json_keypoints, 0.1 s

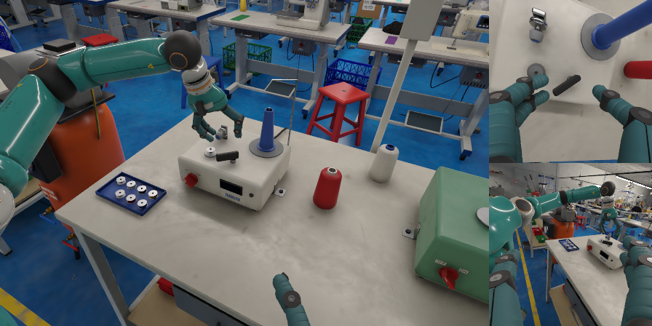R 398 -54 1125, -25 96 -7, 95 26 19, 126, tips 0 -75 146, 12 74 147, -12 74 147. L 526 456 1013, 35 12 -93, 80 -56 23, 56, tips 0 37 145, 12 -36 146, -12 -36 146. Camera 378 -165 1419, 25 75 -62, 95 -30 2
{"right": {"points": [428.8, -169.9, 1133.3, 329.1, -73.4, 1111.2, 467.3, -34.9, 1138.7], "thumb": [0.0, -74.9, 145.6], "index": [11.5, 73.6, 146.7], "middle": [-11.5, 73.6, 146.7]}, "left": {"points": [483.5, 442.0, 1124.1, 556.0, 434.9, 1021.5, 495.6, 477.0, 1003.8], "thumb": [0.0, 37.3, 145.4], "index": [11.5, -35.5, 146.5], "middle": [-11.5, -35.5, 146.5]}}

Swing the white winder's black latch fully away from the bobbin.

{"right": {"points": [428.8, -169.8, 1133.4, 329.1, -73.4, 1111.3, 467.3, -34.8, 1138.8]}, "left": {"points": [494.8, 443.9, 1095.1, 567.4, 436.1, 992.6, 507.0, 478.9, 974.8], "thumb": [0.0, 37.6, 145.5], "index": [11.5, -35.6, 146.5], "middle": [-11.5, -35.6, 146.5]}}
